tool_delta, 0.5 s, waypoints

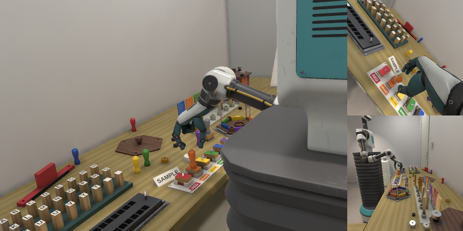R 12 435 1006, 1 100 -1, -97 1 23, 40, tips 14 19 124, 24 74 126, 7 74 125, -10 41 64, -22 40 57. Base. Camera 546, -3 32 95, 99 10 0

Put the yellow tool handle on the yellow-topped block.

R500499493500500500499t500500500i500500500m500500500r500500503l501499502 B500500500
